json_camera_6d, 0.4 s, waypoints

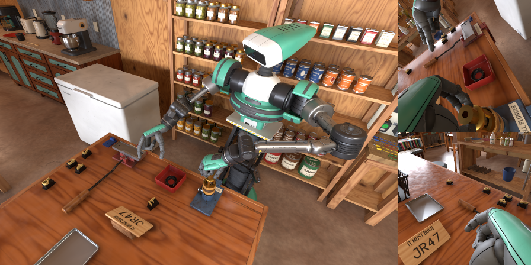R -196 93 798, -5 100 0, -100 -5 -3, 48, tips 15 3 125, 15 90 126, 7 43 74, -10 41 66, -21 40 59. L 48 171 797, -6 79 61, 95 23 -20, 20, tips 14 -29 124, 25 -64 126, 6 -63 125, -10 -43 56, -22 -42 51. Base. Camera 794, 6 -78 -62
{"right": {"position": [-0.196, 0.093, 0.798], "rotation": [0.034, 0.001, -0.999, -0.998, -0.045, -0.034], "gripper": 0.048, "thumb": [0.015, 0.003, 0.125], "index": [0.015, 0.090, 0.126], "middle": [0.007, 0.043, 0.074], "ring": [-0.010, 0.041, 0.066], "little": [-0.021, 0.040, 0.059]}, "left": {"position": [0.048, 0.171, 0.797], "rotation": [0.302, -0.567, 0.766, 0.951, 0.230, -0.205], "gripper": 0.020, "thumb": [0.014, -0.029, 0.124], "index": [0.025, -0.064, 0.126], "middle": [0.006, -0.063, 0.125], "ring": [-0.010, -0.043, 0.056], "little": [-0.022, -0.042, 0.051]}, "base": [0.000, 0.000, 0.000]}

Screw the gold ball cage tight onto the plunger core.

{"right": {"position": [-0.197, 0.092, 0.799], "rotation": [0.035, 0.002, -0.999, -0.999, -0.041, -0.035], "gripper": 0.049, "thumb": [0.016, 0.003, 0.125], "index": [0.015, 0.090, 0.126], "middle": [0.007, 0.043, 0.074], "ring": [-0.010, 0.041, 0.065], "little": [-0.021, 0.040, 0.059]}, "left": {"position": [0.048, 0.169, 0.799], "rotation": [0.815, -0.318, 0.484, 0.576, 0.536, -0.617], "gripper": 0.005, "thumb": [0.017, -0.061, 0.110], "index": [0.021, -0.044, 0.118], "middle": [0.005, -0.047, 0.117], "ring": [-0.010, -0.042, 0.056], "little": [-0.022, -0.042, 0.051]}, "base": [0.000, 0.000, 0.001]}
